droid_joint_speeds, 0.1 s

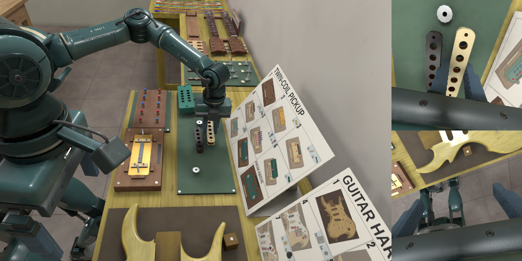R joints 146 48 -112 105 -50 102 -126, 364 -220 1163, 0 0 -100, 0 -100 0, 110. L joints 103 36 -114 76 -76 77 -48, 556 244 896, 1 1 -100, 99 10 1, 23. Torso joints 344. Base. Camera 525 -386 1471, -2 73 -68, 100 7 5

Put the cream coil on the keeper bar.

[0.00, -0.01, 0.00, -0.02, 0.00, 0.01, 0.00, 0.00, 0.32, 0.22, 0.06, 0.80, 0.00, 0.14, 0.56, 0.82, -0.004, 0.000, 0.000, 0.00]
